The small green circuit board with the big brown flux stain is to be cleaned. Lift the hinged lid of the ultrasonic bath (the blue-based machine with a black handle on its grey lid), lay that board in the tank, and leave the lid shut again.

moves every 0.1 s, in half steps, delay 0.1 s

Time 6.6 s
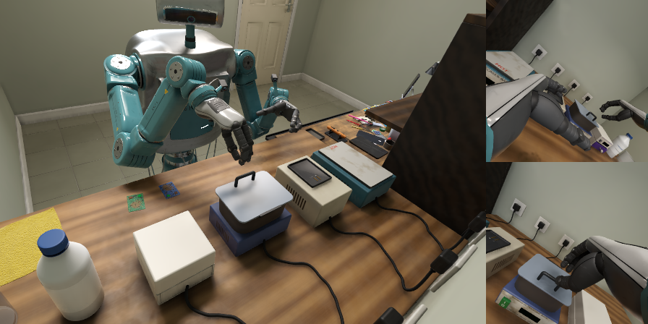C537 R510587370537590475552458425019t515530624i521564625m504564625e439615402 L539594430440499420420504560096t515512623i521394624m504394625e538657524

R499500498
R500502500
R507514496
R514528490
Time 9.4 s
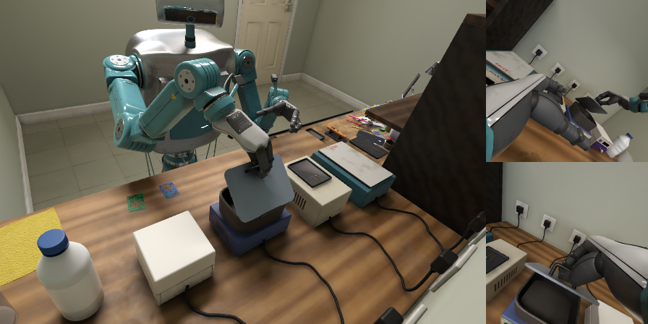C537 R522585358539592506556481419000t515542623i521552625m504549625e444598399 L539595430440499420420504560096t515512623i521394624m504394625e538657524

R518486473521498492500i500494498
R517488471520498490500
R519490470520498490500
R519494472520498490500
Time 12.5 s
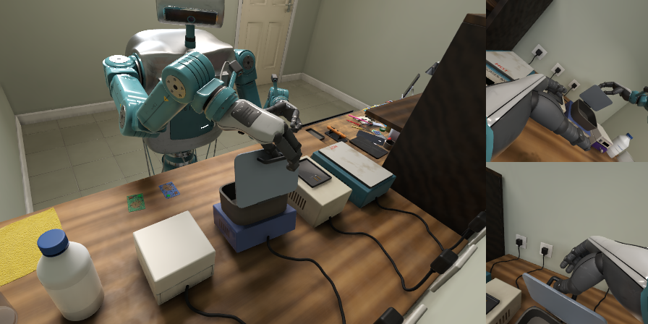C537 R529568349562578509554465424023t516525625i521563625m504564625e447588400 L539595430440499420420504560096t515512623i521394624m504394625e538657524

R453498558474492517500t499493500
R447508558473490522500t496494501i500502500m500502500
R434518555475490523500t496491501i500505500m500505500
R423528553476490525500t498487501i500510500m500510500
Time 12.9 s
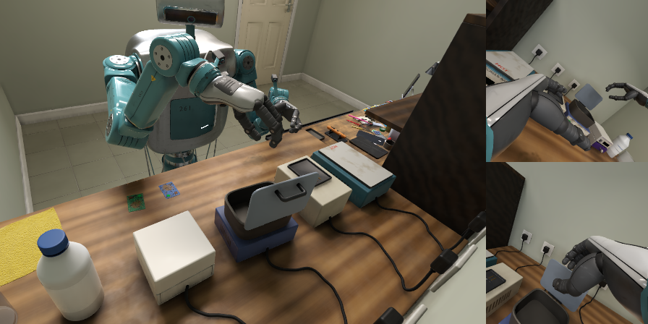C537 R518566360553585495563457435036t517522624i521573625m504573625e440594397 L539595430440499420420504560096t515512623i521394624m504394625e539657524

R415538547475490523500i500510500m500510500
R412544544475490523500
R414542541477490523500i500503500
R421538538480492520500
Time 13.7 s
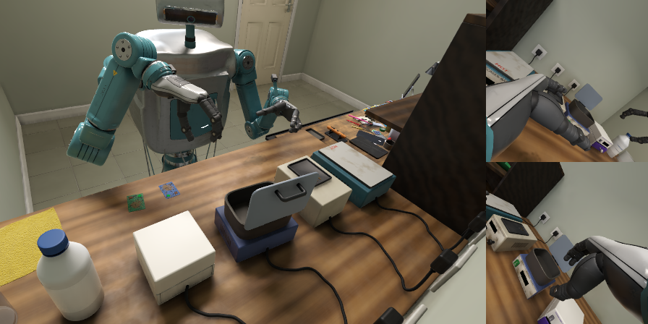C537 R488579375532590472579458455059t516509624i521584625m504584625e416607394 L539595430440499420420504560096t515512623i521394624m504394625e539657524

R500502500501500502500
hold
hold
Rt499498500i499503501m500496499
Rt499491501i497510501m501482490
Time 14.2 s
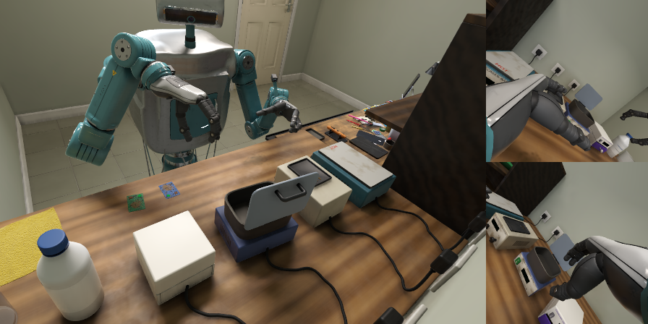C537 R488580375532591472579459455059t516509624i521584625m504584625e415607394 L539594430440499420420504560096t515512623i521394624m504394625e538657524

Rt500484500i496516500m502464470
Rt500482498i495515498m502467456
Ri497510498m502482463
Rm501495480
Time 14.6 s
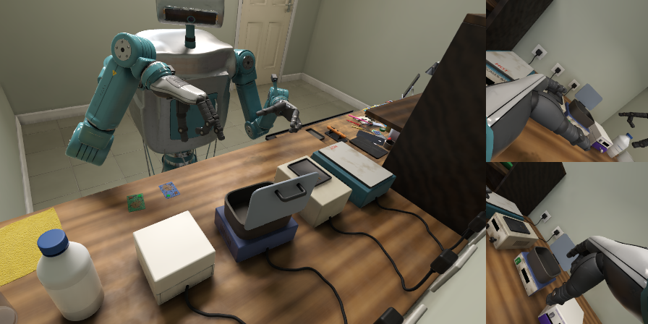C537 R488580375532591472579459455065t515494625i517601625m505548595e415607394 L539595430440499420420504560096t515512623i521394624m504394625e538657524

Rm500499493
hold
hold
hold
R482510501497490505500t500507502i499492502
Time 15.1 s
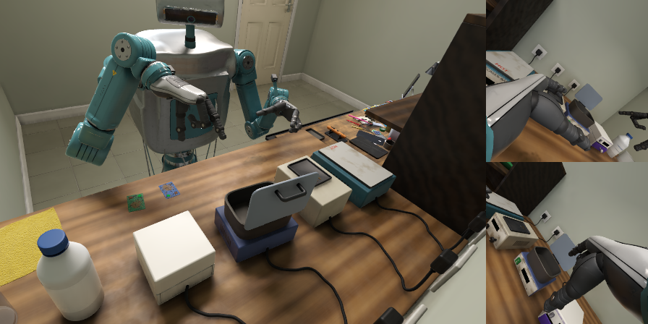C537 R488580375532591472579459455071t515488623i516605624m506544575e415607394 L539595430440499420420504560096t515512623i521394624m504394625e538657524

R464522503492482510500t500513502i499487502
R448532506489476513500t501515500i500484497
R444536507490472515500t500512496i500489494
R441538505490470517500t500509491i500490487
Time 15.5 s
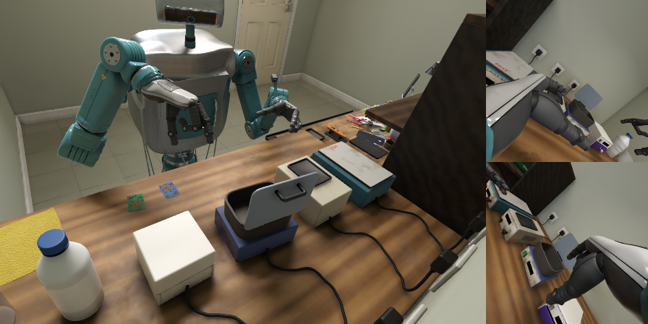C537 R481584376529591471586462467052t515500625i515591625m506544575e408610395 L539594430440499420420504560096t515512623i521394624m504394625e539657524

R439536506489470520500t500511484i500493489
R439536506488472518500t500507488
R440538508488472518500t500504492i501497494
R440538508488470518500t499501500i500498498m500500499
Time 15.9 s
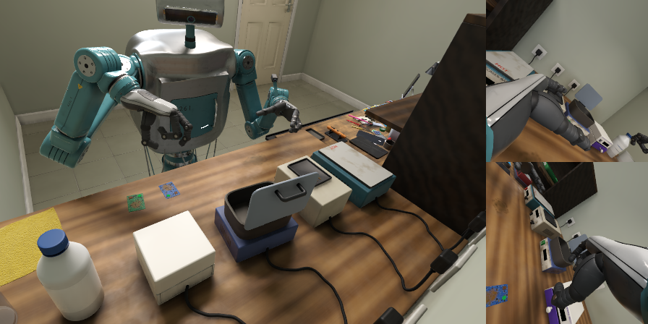C537 R468592377524592469595471489032t516514610i515580612m506544575e396613398 L539594430440499420420504560096t515512623i521394624m504394625e539657524

R441538505491470519500t500501498i500499497m500500499
R443540505493472519500m501500500
R445546502493472519500m500500501
R453554494499472521500e454498522
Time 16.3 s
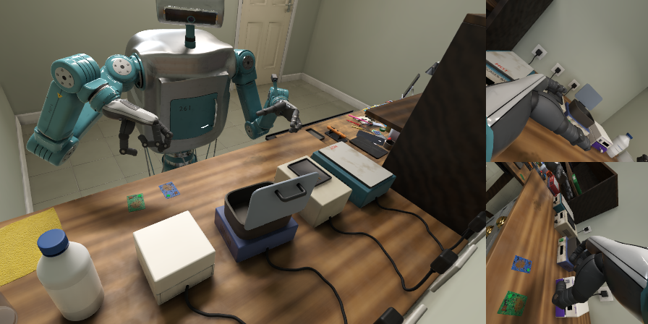C537 R455600379519592466598484512030t516516607i516578608m506544574e385616403 L539594430440499420420504560096t515512623i521394624m504394625e539657524

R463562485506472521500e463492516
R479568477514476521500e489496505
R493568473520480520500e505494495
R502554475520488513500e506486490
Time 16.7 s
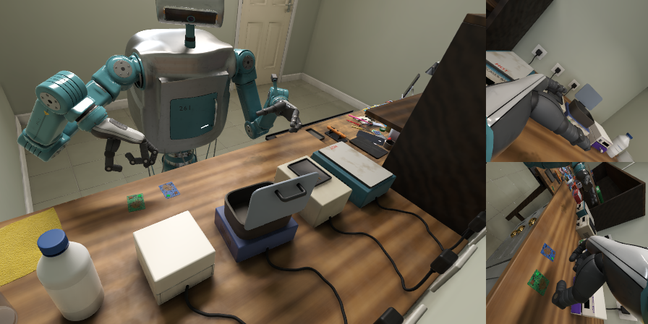C537 R447613376512595472595497532030t516516607i516578607m506544575e378616407 L539594430440499420420504560096t515512623i521394624m504394625e538657524

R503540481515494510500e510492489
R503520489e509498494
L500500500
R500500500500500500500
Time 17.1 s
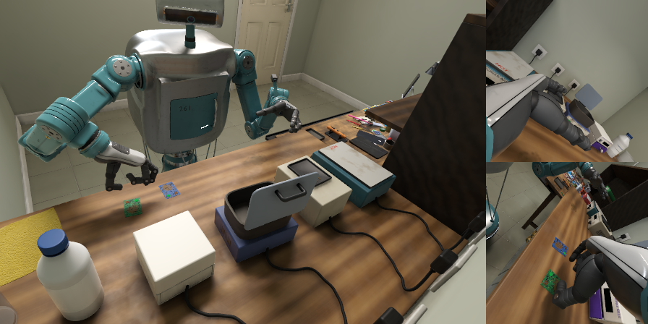C537 R447622372506599484593501538030t516516607i516578607m506544575e380615405 L539595430440499420420504560096t515512623i521394624m504394625e538657524

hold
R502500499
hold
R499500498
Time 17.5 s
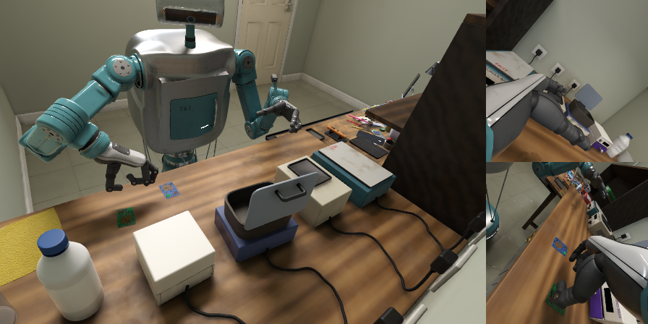C537 R447622372506599484593501538030t516516607i516578607m506544575e380615405 L539595430440499420420504560096t515512623i521394624m504394625e538657524

R497506480
R495512458502500501500
R492520440509498504500
R493528436514498507500e538482478
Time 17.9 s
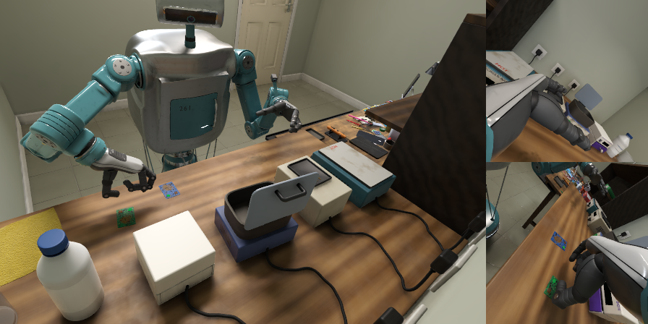C537 R447624366505599486593500538030t516516607i516578607m506544575e382614404 L539595430440499420420504560096t515512623i521394624m504394625e538657524

R498538453519500507500e528480482
R500542477519500507500
R500538492512500505500
R501530498505500503500
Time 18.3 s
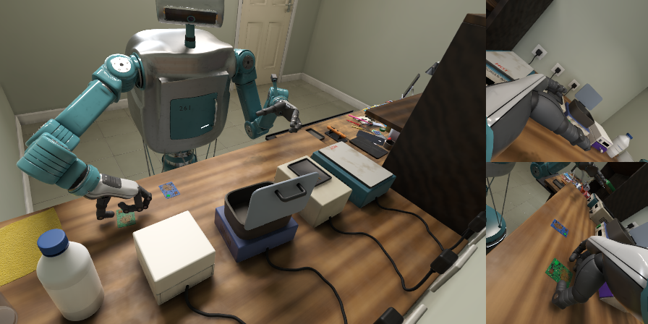C537 R446632359501600499592500539030t516516607i516578607m506544575e389611400 L539595430440499420420504560096t515512623i521394624m504394625e538657524

R500516500
hold
R500504500
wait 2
R500506500
Rt501499500
hold
Rt501502500i500498501
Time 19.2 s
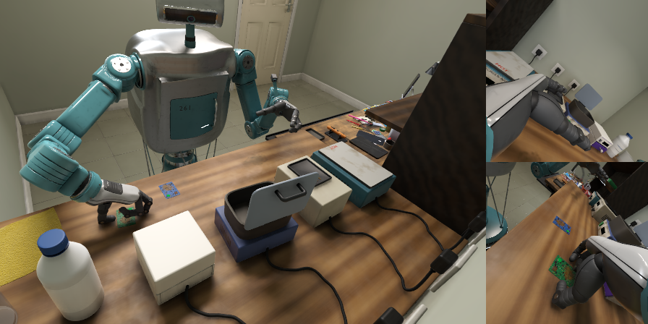C537 R446634359500600500592500539030t516516607i516578607m506544575e389612400 L539595430440499420420504560096t515512623i521394624m504394625e538657524

R500508500t501505500i501495501
hold
Rt501505499i501495500
Rt500503500i500495500
hold
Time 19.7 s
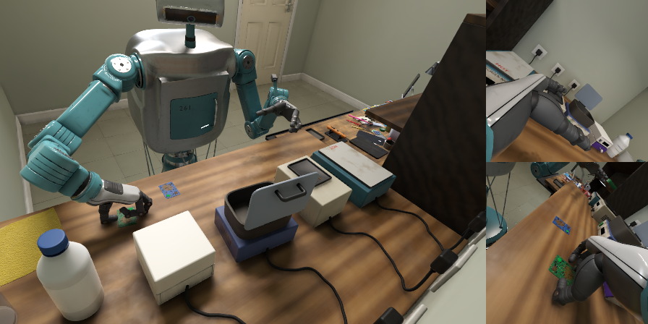C537 R446634359500600500592500539023t517521606i517574607m506544575e389612400 L539595430440499420420504560096t515512623i521394624m504394625e538657524

Ri500496501
R498508499t500499500i500498500m500500499
Rt500502499i501496499m500500497
Rt500505498i501494498
Rm500500497
R498508501t500507499i501492499m500500497
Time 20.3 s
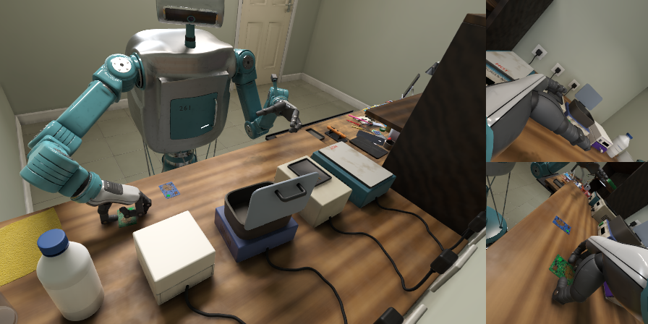C537 R446634359500600500592500539021t517521606i517572607m506544572e390613400 L539595430440499420420504560096t515512623i521394624m504394625e538657524

Rm500500497
Rm500500497
hold
R499498498500500500500i501492498m500500497
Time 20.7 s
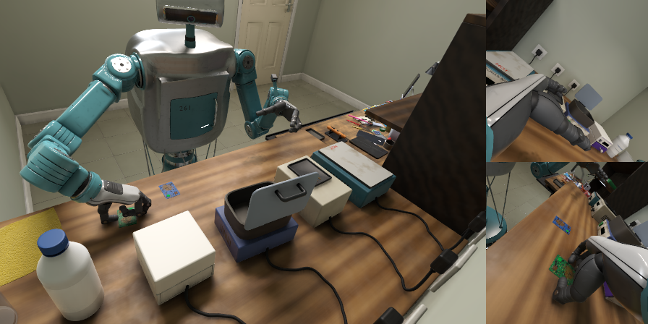C537 R446634359500600500592500539021t517521606i517572607m506544568e389612400 L539595431440499420420504560096t515512623i521394624m504394625e538657524

R500486500
R500470500t500507498m500500497e497482495
R505456503495502497500e488472495
R516450504492506494500m500501498e489476497
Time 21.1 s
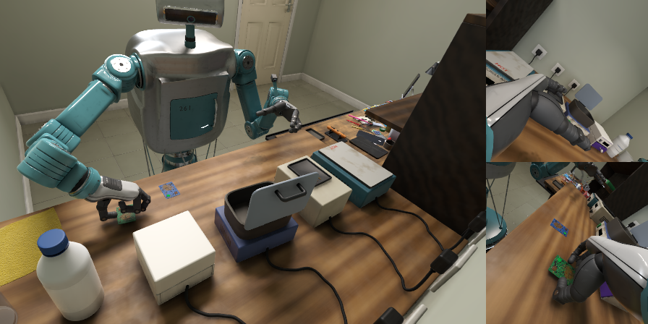C537 R446630359500600500592500538021t517521607i517571608m506544565e389611399 L539595430440499420420504560096t515512623i521394624m504394625e538657524

R529438509485510490500
R544424511477514485500
R551416513473516482500
R557414512473516482500
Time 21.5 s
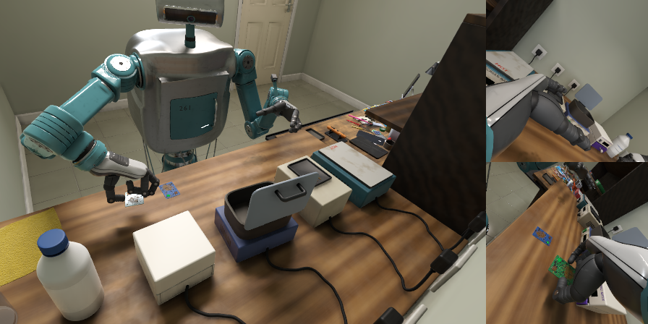C537 R454616360508599486595497531021t517521607i517571608m506545564e387607399 L539595430440499420420504560096t515512623i521394624m504394625e538657524

R567418509475516482500
R579428508479516483500
R594452502488516485500
R605474497496514486500
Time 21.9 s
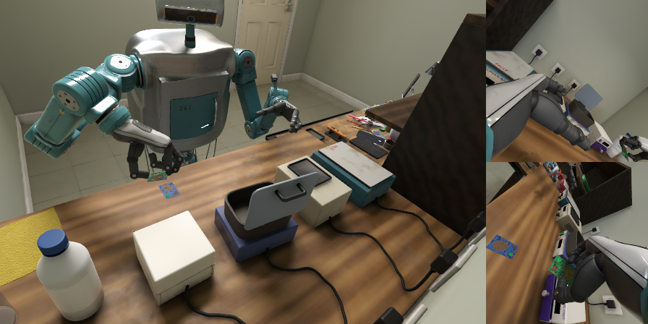C537 R469599361517593468597490520021t517521607i517571608m506545564e392604396 L539594430440499420420504560096t515512623i521394624m504394625e538657524

R610492494503514489500
R610500492506512490500
R611504491508512490500
R611506491508512490500
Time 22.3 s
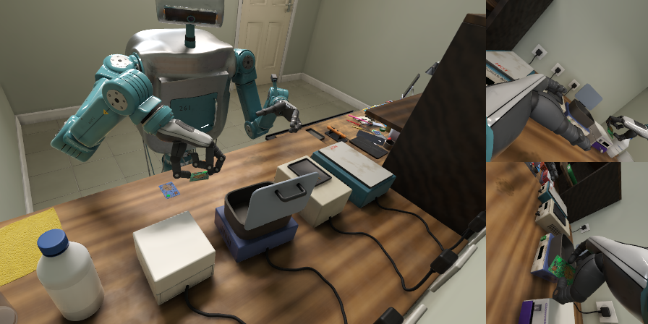C537 R493597360521593469598482511021t517521607i517571608m506545564e409603394 L539595430440499420420504560096t515512623i521394624m504394625e538657524

R608506492506510492500
R597506493506510492500
R575506493504508493500
R550506495503506495500
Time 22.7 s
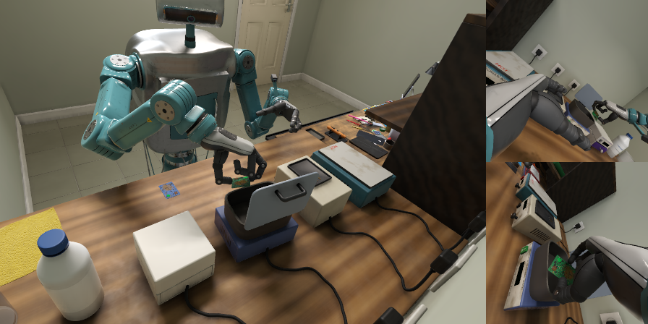C537 R514598358524593472597476502021t517521607i517571608m506545564e427601394 L539595430440499420420504560096t515512623i521394624m504394625e538657524

R526504495
hold
hold
hold
hold
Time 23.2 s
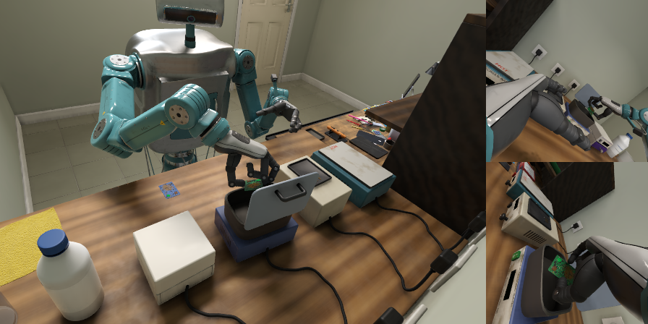C537 R519598358525593472597474500021t517521607i517571608m506545564e432600396 L539595430440499420420504560096t515512623i521394624m504394625e538657524

R511516489508500508500
R521530478519500516500
R525542477522500521500
R518548483522500521500
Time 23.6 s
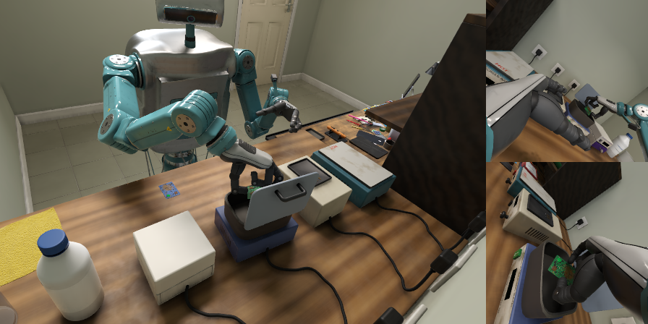C537 R522603355518597481598482498021t517521607i517571608m506545564e437596396 L539595430440499420420504560096t515512623i521394624m504394625e538657524

R511550489522500519500
R507550494519500518500
R503542497511500511500
R500530500506500507500t500505498i501494498m500500499
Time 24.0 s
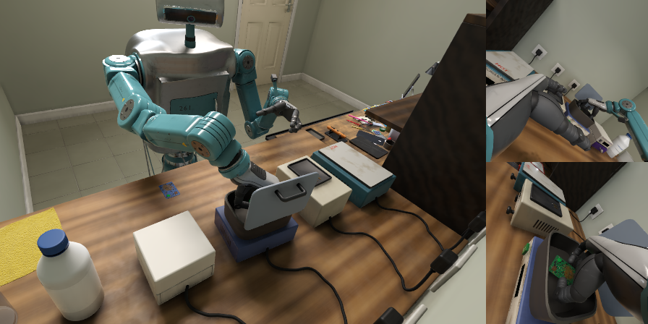C537 R524614354504600496600496497021t517521607i517571608m506545564e448587401 L539595430440499420420504560096t515512623i521394624m504394625e538657524

R499520498t500502499i500498499m500500499
R499514498t500499500i500501500m500500501
R500508500t500498500m500500501
Rt500497500i500502500
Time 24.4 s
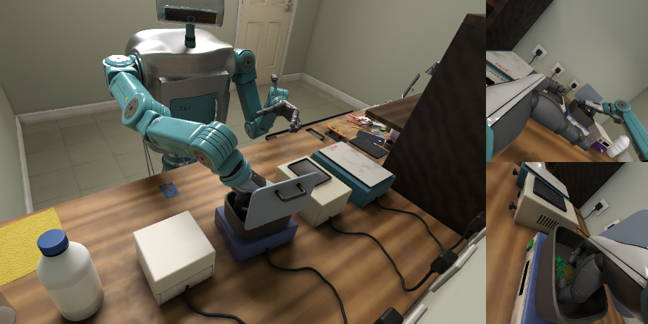C537 R524618354502600497600498497022t517521607i517572608m506545563e451587402 L539595430440499420420504560096t515512623i521394624m504394625e538657524

Ri500504500m500499503
R500502500m500500506
R500498500m500500506
R500486500499500498500m500500506
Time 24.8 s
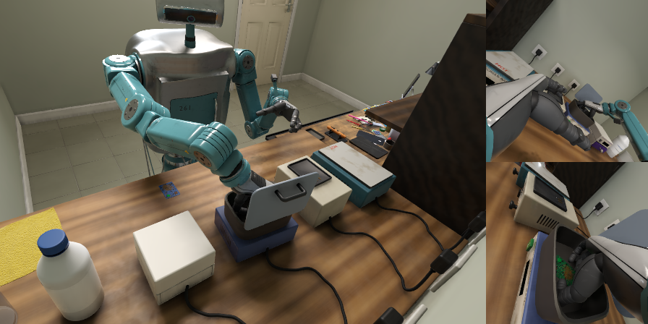C537 R524618354502600497600498497026t517518607i517575608m506544568e450587402 L539595430440499420420504560096t515512623i521394624m504394625e538657524

R500470500497500497500m500499505
R498458501490502492500
R497452503484502486500
R490448509480500480500
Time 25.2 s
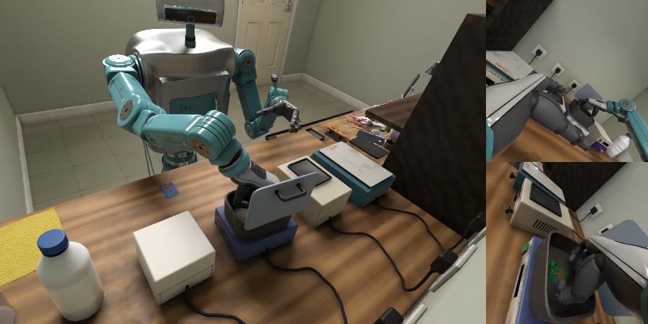C537 R524611354506599492600493496026t517518607i517576608m506543574e448587401 L539595430440499420420504560096t515512623i521394624m504394625e538657524

R484442517478500479500
R476442525477504477500
R471442532481510476500e433536483
R473446532490520480500
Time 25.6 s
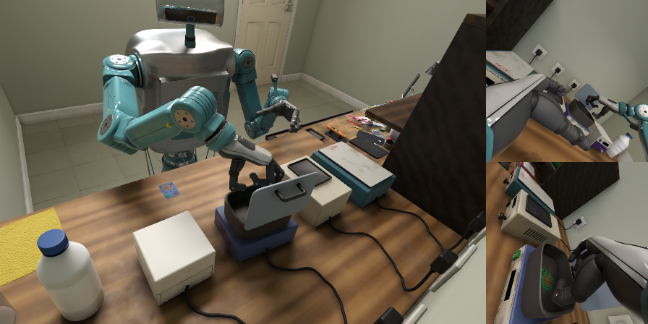C537 R520599357522595476597477496026t517518607i517576608m506543574e436597396 L539595430440499420420504560096t515512623i521394624m504394625e538657524

R477450529500528484500
R480452526504532484500
R481456524507530486500
R484464519506526490500
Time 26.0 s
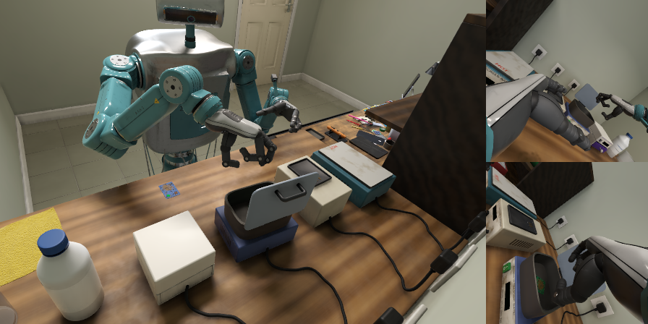C537 R515588363528591469591465477026t517518607i517576608m506543574e428600394 L539595430440499420420504560096t515512623i521394624m504394625e538657524

R489472513504520493500
R494484508
hold
hold
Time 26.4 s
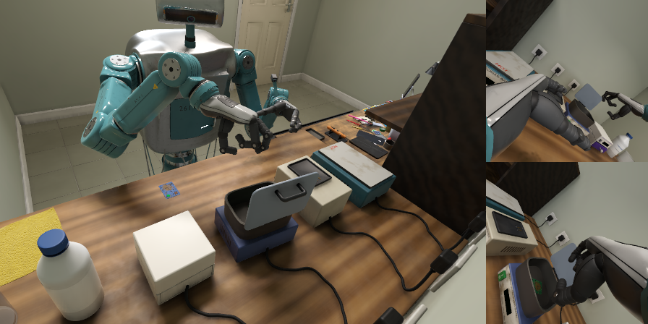C537 R513583365528591468586461466026t517518607i517576608m506543574e427599394 L539595430440499420420504560096t515512623i521394624m504394625e538657524

R502500499500500500500
R500500500
Rt500498504i499503506m500500505
Rt502491512i500512514m499503520
Rt501481516i502523516m498524542
Rt497475512i504524509m498555544
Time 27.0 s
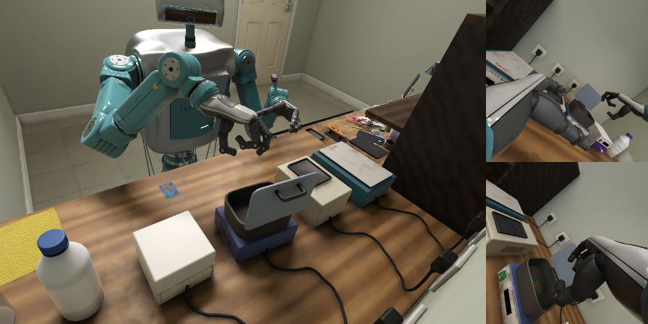C537 R513583365528591468586461466032t517515612i516581616m506543582e427599394 L539595430440499420420504560096t515512623i521394624m504394625e538657524

Rt499480505i505514502m499552528
Rt498489499i503505499m500537508
Rt499496499m500517500
Rm500508499
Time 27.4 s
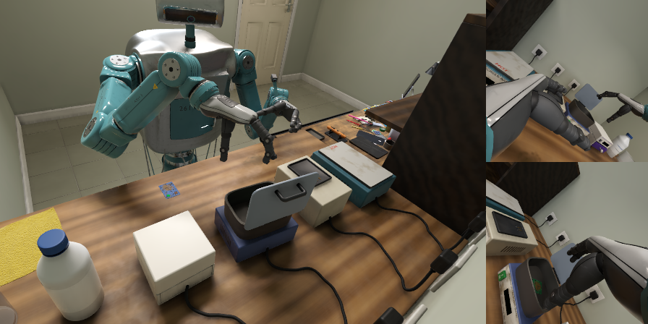C537 R513583365528591468586461466096t516489623i521605625m504598626e427599394 L539595430440499420420504560096t515512623i521394624m504394625e538657524

R502500499t500505501i501500500m500500499
R507494494505508497500t500510501i500495500m500492499
R515488486508518492500t500512501i500491500m500488500
R522484480511526487500t500513500m500488500
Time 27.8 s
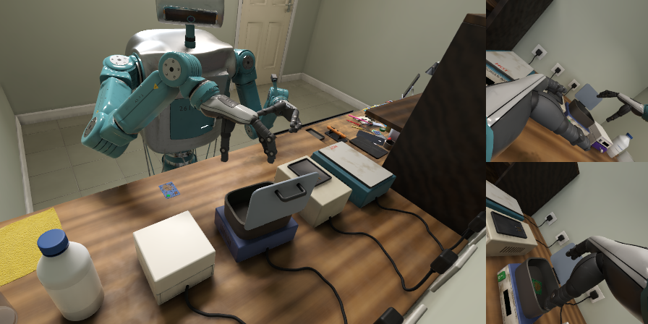C537 R514583365529591469585461464091t515494624i521599626m504602625e428598394 L539595430440499420420504560096t515512623i521394624m504394625e538657524

R525482477514532484500t500512500i500496498m500488500
R526478472514534484500t500511500i500494499m500488500
R526478472514532484500t500513500i500490500m500488500
R525478471514532482500t500511500i500489500m500488500
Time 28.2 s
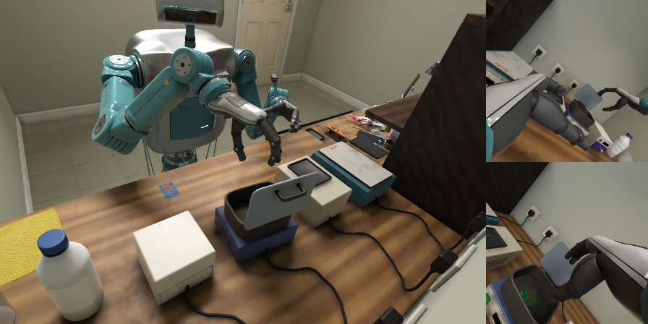C537 R519579360532591472570458443064t515509625i521590626m504586625e435596396 L539595430440499420420504560096t515512623i521394624m504394625e538657524

R527476468514532482500t500510500i500489500m500488500
R529480461512530484500t500509500i500489500m500488500
R533488454509524487500t500509500i500488500m500489500
R529506453504516493500t500508500i500488500m500495500
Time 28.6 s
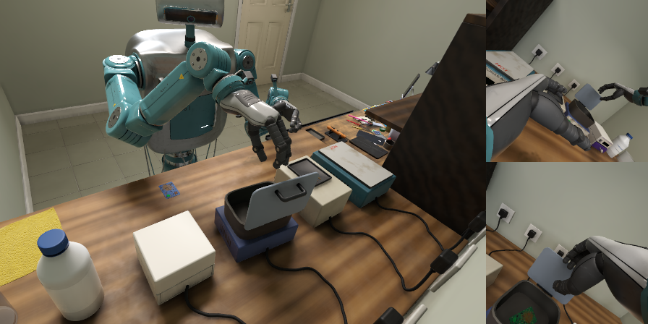C537 R525574353536589474549458424036t515522625i521575626m504571625e443591398 L539595430440499420420504560096t515512623i521394624m504394625e538657524

R521522461501506498500t500504500i500493500m500496500
R512530476t500500499i500498500m500499500
R506532490t500505499i500497499m500497500
R501524502t501510498i500494498m500496499
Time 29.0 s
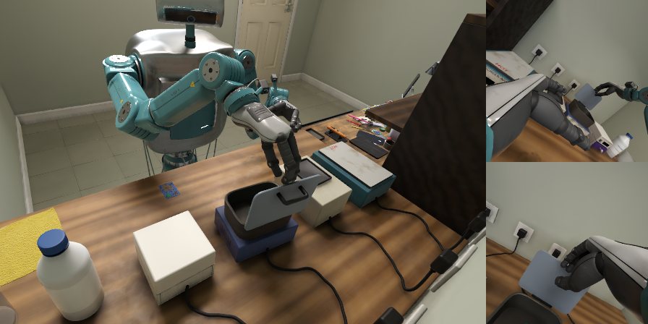C537 R530577345538589474543458420020t515528624i521565626m504564625e447589400 L539595430440499420420504560096t515512623i521394624m504394625e538657524

R494514510t501513497i500492498m500496499
R491508515498500499500t500498501i500501501m500501501
R490506515m500503501
R490504517498500499500
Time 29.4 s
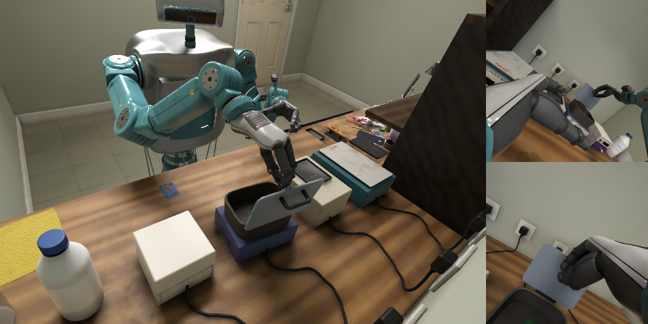C537 R529581346538588473542457420007t516538623i521559624m504561625e446593400 L539595430440499420420504560096t515512623i521394624m504394625e538657524

R491500519495500497500
R489502521495500497500
R489504521495500497500
R489504520495500497500
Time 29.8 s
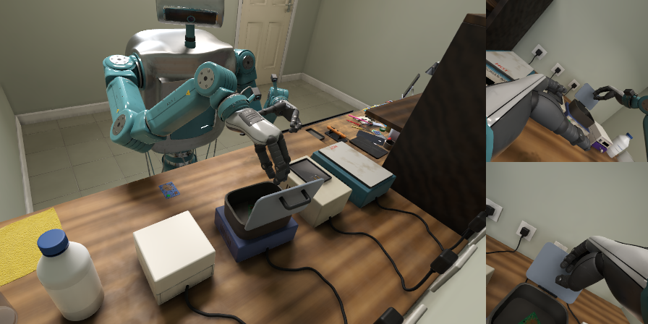C537 R527581350540587470542454422017t515531625i521563626m504563626e443597399 L539595430440499420420504560096t515512623i521394624m504394625e538657524

R491504519495500497500e482514494
R491506515496500499500
R492504510498500499500
R496502509498500499500
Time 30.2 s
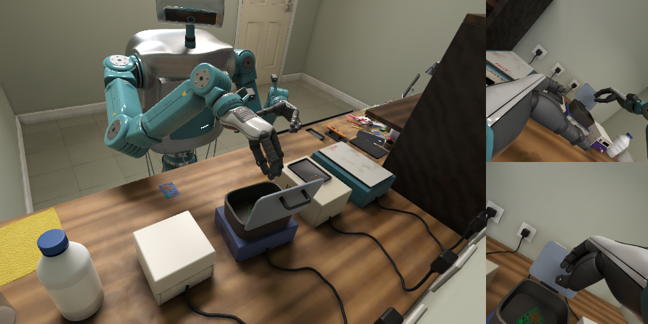C537 R525582354541585467541450423017t515531625i521563626m504563626e439601398 L539595430440499420420504560096t515512623i521394624m504394625e538657524

R498502507498500499500
hold
hold
R500500500
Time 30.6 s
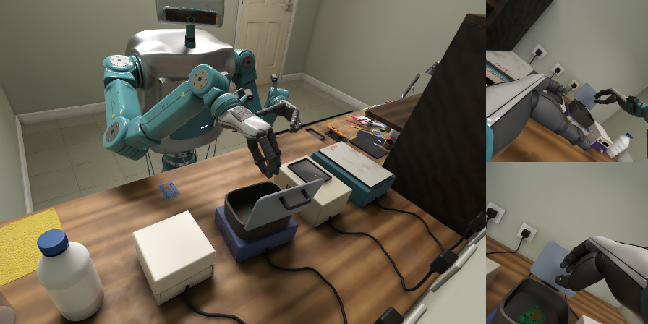C537 R524583355542584465540449424017t515531625i521563626m504563626e438602398 L539595430440499420420504560096t515512623i521394624m504394625e538657524

hold
Rt500499500
R506486490502500501500t500494500i500506500m500506500
R512466476507500504500t500488500i500512500m500512500
R518452466510500506500t500488500i500512500m500512500
R522448459512500505500
